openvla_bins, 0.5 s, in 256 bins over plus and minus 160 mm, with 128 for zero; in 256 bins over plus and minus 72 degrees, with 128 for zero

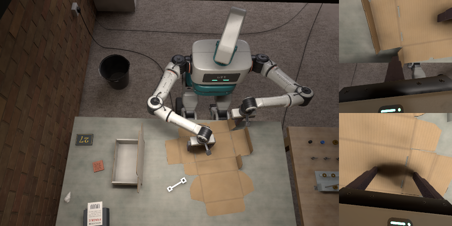R 177 206 1545, 0 39 92, -99 12 -5, 120. L 401 56 1546, -1 39 92, -99 11 -6, 0. Base. Camera 1518, 1 -39 -92

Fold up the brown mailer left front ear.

128 128 128 128 128 128 239 75 144 149 126 109 136 1 128 128 128
